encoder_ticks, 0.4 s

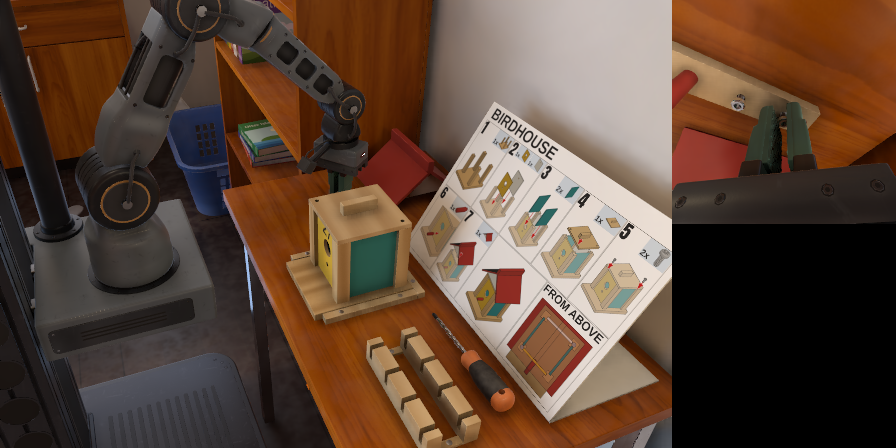R joints -7 23 111 0 44 -30, 500 52 33, 1 0 -100, -61 80 0, 9. Torso joints 356. Base. Camera 82 -907 678, 32 75 -58, 92 -39 0
1969,2306,3315,2048,2552,1703,9,356,0,0,2048

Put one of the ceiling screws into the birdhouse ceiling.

1983,2258,3320,2049,2597,1617,0,356,0,0,2048
